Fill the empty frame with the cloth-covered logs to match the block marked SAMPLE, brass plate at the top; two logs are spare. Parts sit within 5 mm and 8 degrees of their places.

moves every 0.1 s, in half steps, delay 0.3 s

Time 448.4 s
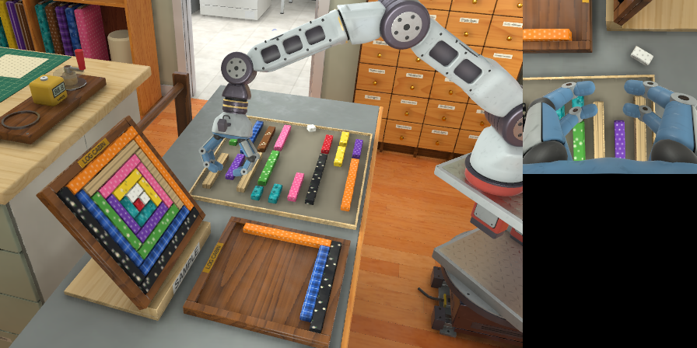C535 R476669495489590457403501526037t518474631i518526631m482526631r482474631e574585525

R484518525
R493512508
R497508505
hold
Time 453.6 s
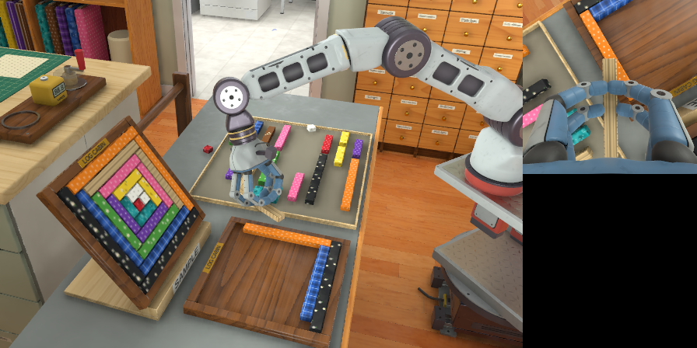C535 R501669463531590470431499428000t518491630i518504630m482516631r482484631e572592506

R536506442500462500500
R532510447500466500500
R528510454500470500500
R520512468501478498500
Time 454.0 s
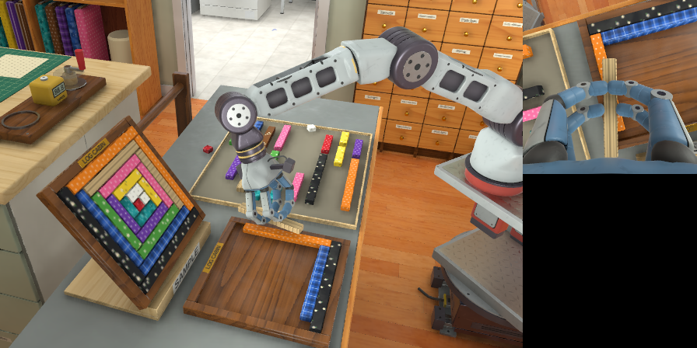C535 R510670450539590481457500410000t518491630i518504630m482516631r482484631e573595495

R512512482500488500500
R505512491498494499500
hold
R501502498500500500500
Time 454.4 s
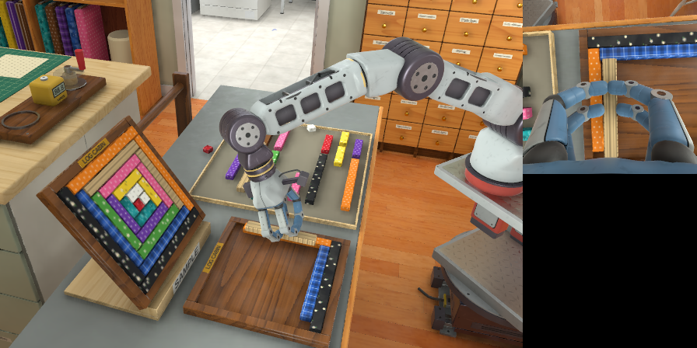C535 R515671444542590488471500404000t518491630i518504630m482516631r482484631e574598490

hold
hold
hold
hold
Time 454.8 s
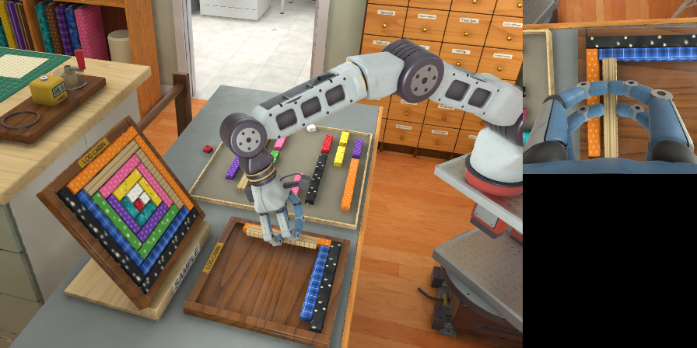C535 R515673443542590488472500404000t518491630i518504630m482516631r482484631e574599489

hold
R501508503
R503516506
R502522508
R503520506502500501500
R503516504
R504508502
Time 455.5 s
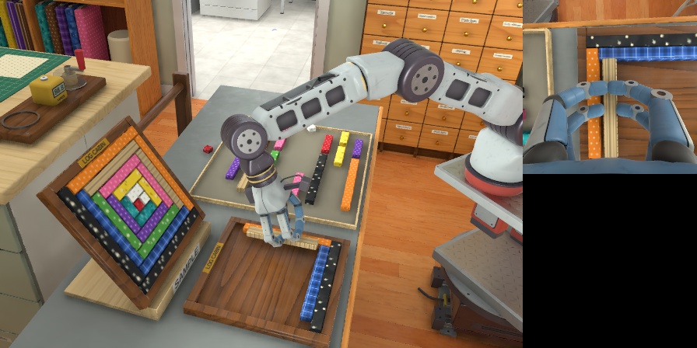C535 R515674443542590488472500404000t518491630i518504630m482516631r482484631e574598489

R505506503
R507502504
R505502503
hold
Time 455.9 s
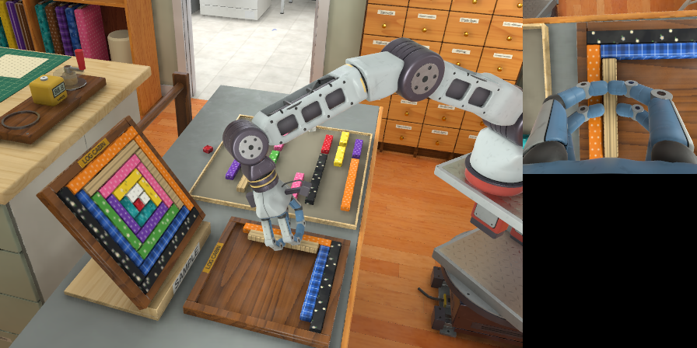C535 R516677444541590488472500404000t518491630i518504630m482516631r482484631e574598489

hold
hold
hold
hold
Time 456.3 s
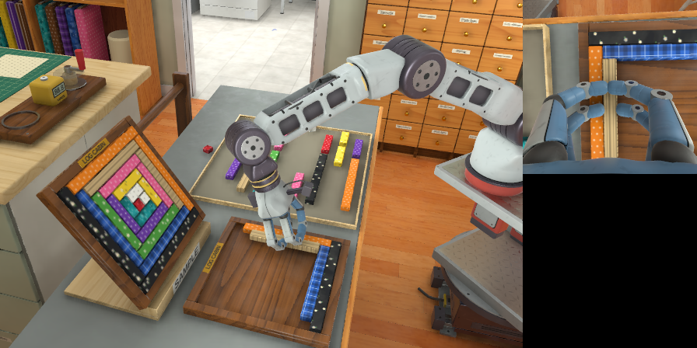C535 R517678445541590488472500404000t518491630i518504630m482516631r482484631e575597489

hold
R503502499t500498500i500502500m500498499r500502499
R503500499t500489502i500513501m500504500r500496500
R502496501t500483500i500521500m500509500r500491500
R499484502t500485500i500520500m500510500r500490500
R499476506500504500500
R497468521500514500500i500505500
R495466538498524499500
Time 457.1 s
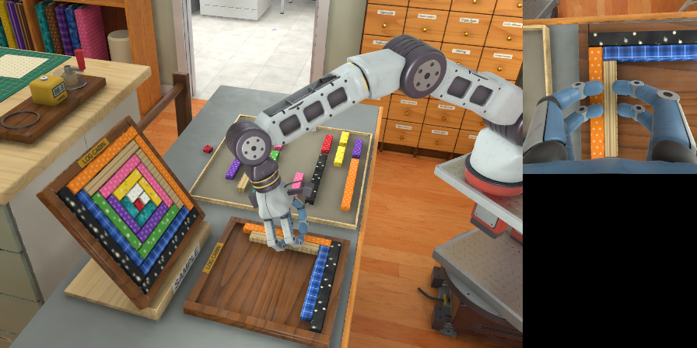C535 R517678445541590488472500404025t518478631i518519631m482521631r482479630e575596489

R492470552498534499500t500501500
R492480560500538500500
R492488564500540500500
R490492563500540500500
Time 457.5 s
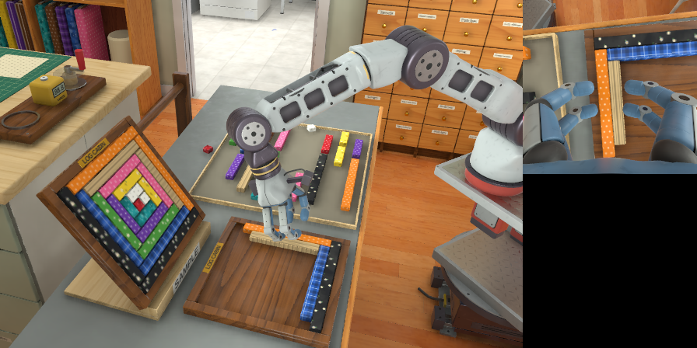C535 R516671450540590483461500408038t518473631i518527630m482526630r482474630e577589495

R489496565500542500500
R489498565500540500500
R489498565500540500500
R488500564500540500500
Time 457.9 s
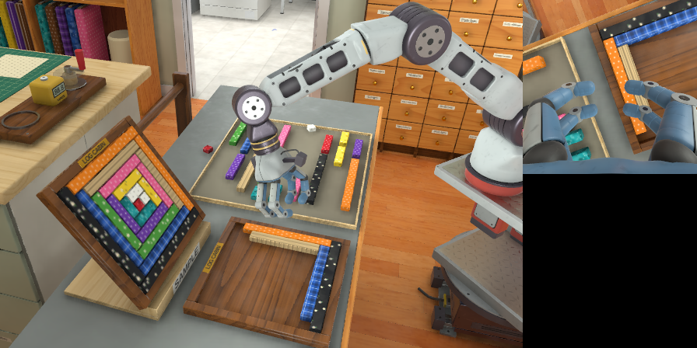C535 R514669461535590474440500420037t518474631i518527630m482526630r482474630e579582503

R488498567500540500500
R488500567500540500500
R489500565500540500500
R489502565500542500500
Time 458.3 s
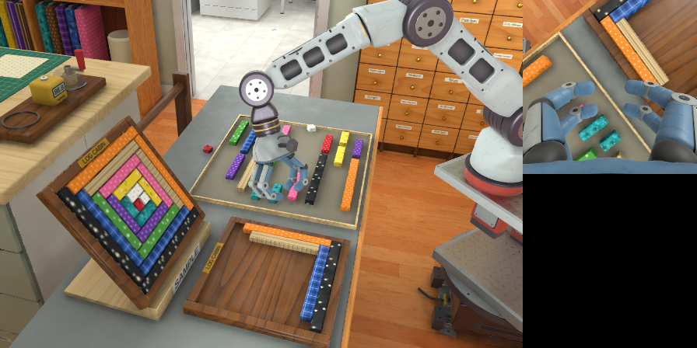C535 R512669474526590465420500441037t518474631i518527630m482526630r482474630e582576512

R488500567500542500500
R487500568500540500500
R487502568500540500500
R488504567502540501500
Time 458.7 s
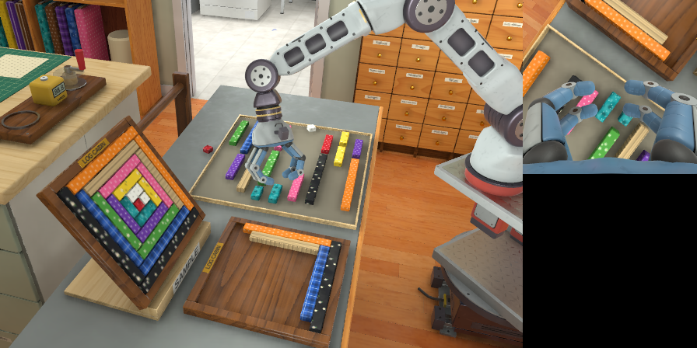C535 R508669489514590458405500470037t518474631i518527630m482526630r482474630e585571523

R488504567502540501500
R488506567500540500500
R490512563500536500500
R491516554500532500500
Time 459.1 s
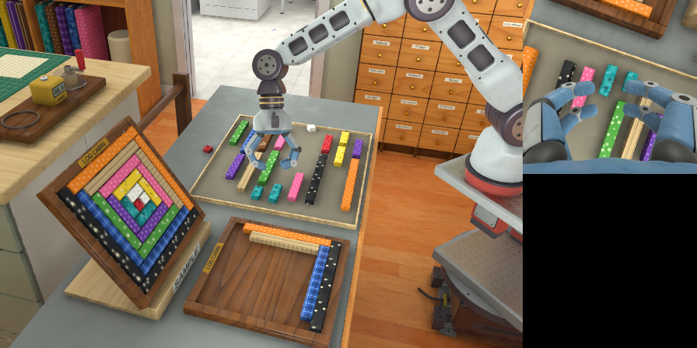C535 R506669501503590456400500494037t518474631i518527630m482526630r482474630e588568528

R493516537502522501500
R496516520502512501500
R498510508500506500500
R500508504
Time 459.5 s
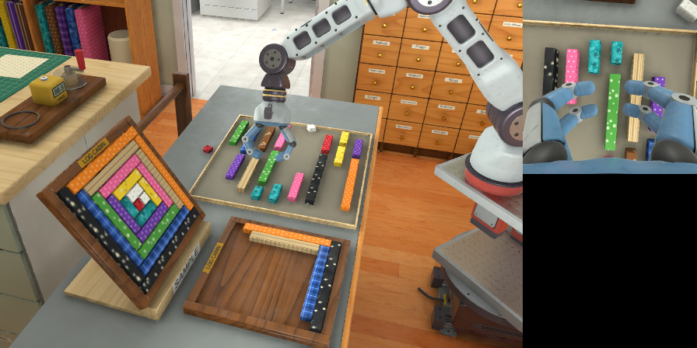C535 R503672514491590457403501522037t518474631i518527630m482526630r482474630e590567534

hold
R500502500
hold
hold
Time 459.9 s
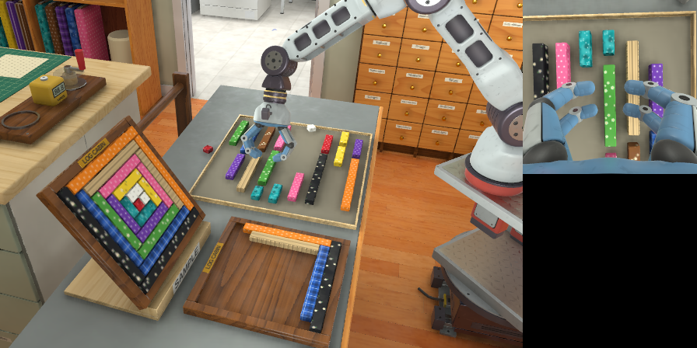C535 R502674516489590457403501526037t518474631i518527630m482526630r482474630e589567535

hold
R501514503501500503500t500504500i500497500m500497500r500503500
R503528504t500505500i500495500m500495500r500505500
R503534504
R500528500t500503500i500495500m500495500r500505500
R500518500i500495500m500495500r500505500
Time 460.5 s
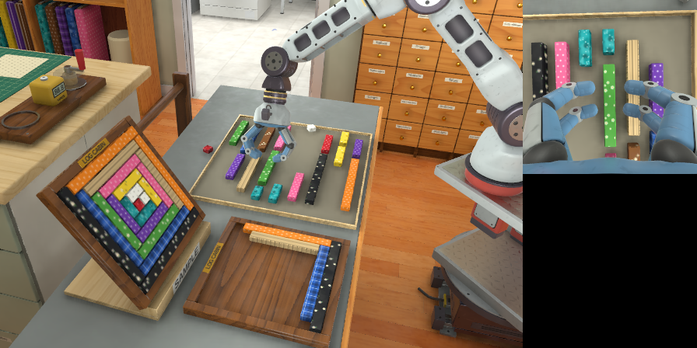C535 R502675516488590457403500526035t518475631i518526630m482526630r482474630e589567535

R500508500t500502500i500495500m500495500r500505500
R500502500t500503500i500495500m500495500r500505500
Rt500503500i500495500m500495500r500505500
Rt500504500i500495500m500495500r500505500
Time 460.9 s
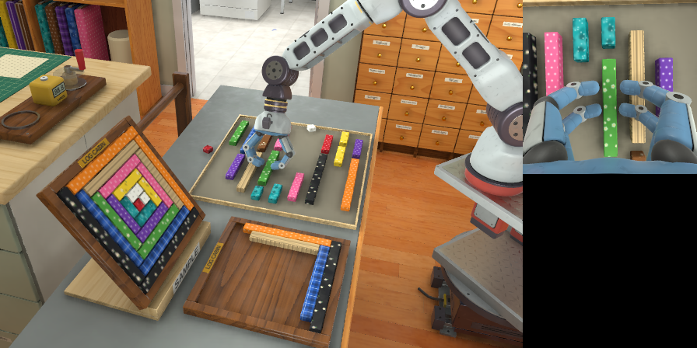C535 R502680517488590458403499526023t518480631i518519630m482519630r482481630e587569536

Rt500504500i500495500m500500499r500500499
Rt500504499i500495500m500500499r500500499
Rt500504499i500495500
Rt500504500i500495500
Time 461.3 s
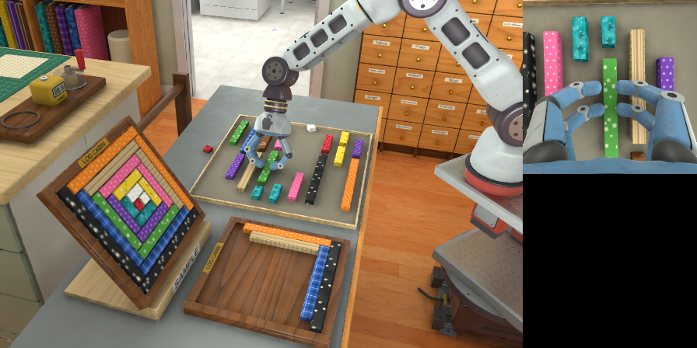C535 R502681517488590458403499526015t518483631i518514630m482516631r482484631e587569535

Ri500495500
Rt500503500i500496500
Rt500503500i500497500
Rt500504500
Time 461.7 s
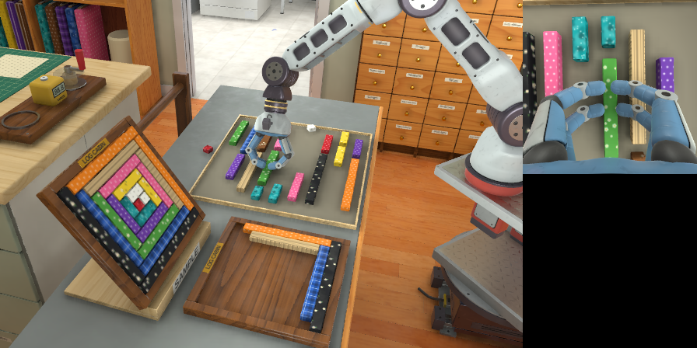C535 R502681517488590458403499526004t518488630i518508631m482516631r482484630e587569535

hold
Rt500504500
Rt500500499i500497498m500498499r500502499
Rt500501498i500496497m500497499r500503499
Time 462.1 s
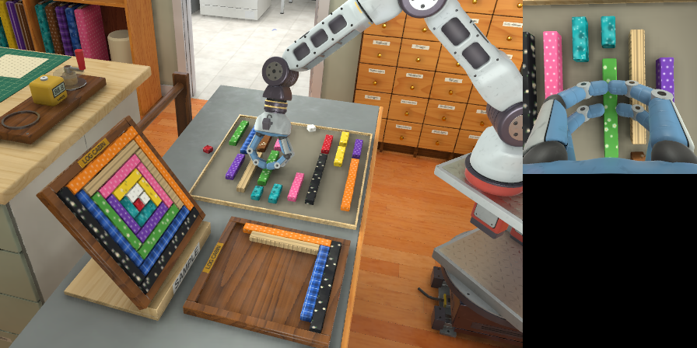C535 R502681517488590458403499526000t518492631i518505631m482516631r482484630e587569535

R500494500i500495497m500496499r500504499
R500484500
R500470491501500498500
R502454476m500496498
R506450451
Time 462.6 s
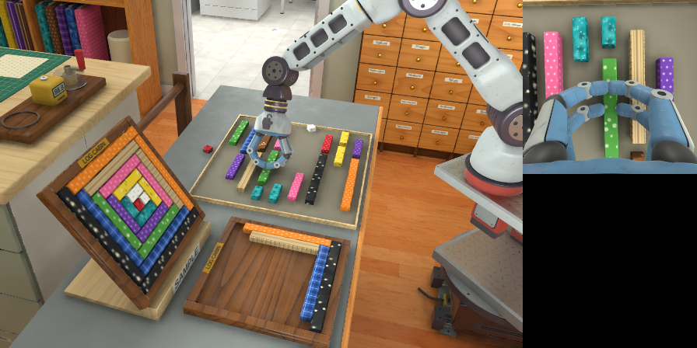C535 R502680517488590458403499526000t518492630i518505630m482516631r482484631e587569535

R510460423
R514476400
R516488392
R517494391
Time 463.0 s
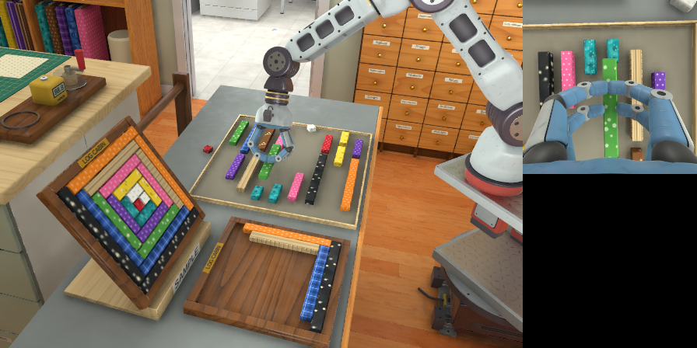C535 R504671507489590458403500526000t518492630i518504630m482516631r482484631e592564531

R516498392
R516498392
R516498392497502501500t500501499i500497498
R514500391
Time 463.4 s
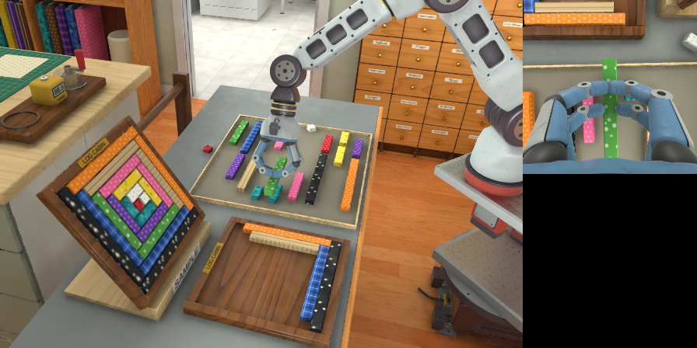C535 R507669488489590458403500526000t518492630i518504630m482516631r482484631e594563523

R516500392
R516500392
R516498392
R514500391
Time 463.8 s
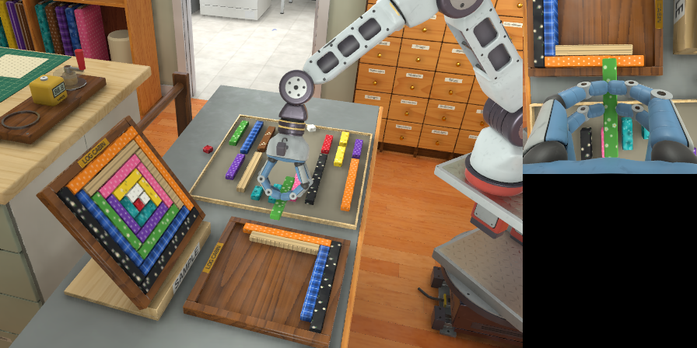C535 R510669466489590458404500527000t518491630i518504630m482516631r482484631e596562513

R514500391
R514502391
R516504392499502502500
R515508399
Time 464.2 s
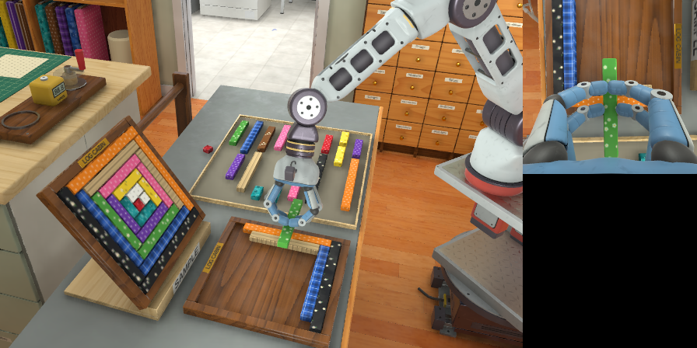C535 R514669444489590458404500527000t518491630i518504630m482516631r482484631e597564503

R512510411i500498499
R508514436t500501499
R507514463
R502510483
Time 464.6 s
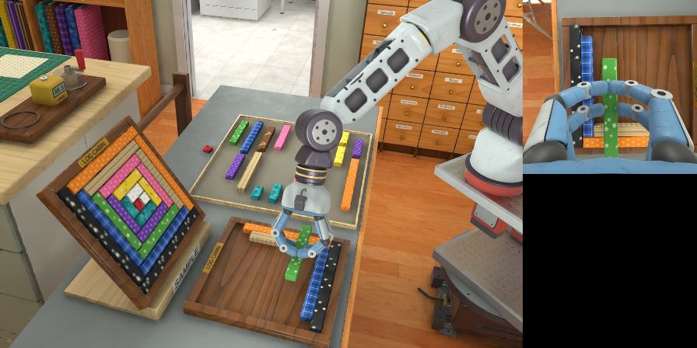C535 R517670423488590458404500528000t518491630i518504630m482516631r482484631e597568492

R502508492
hold
R500500500
hold
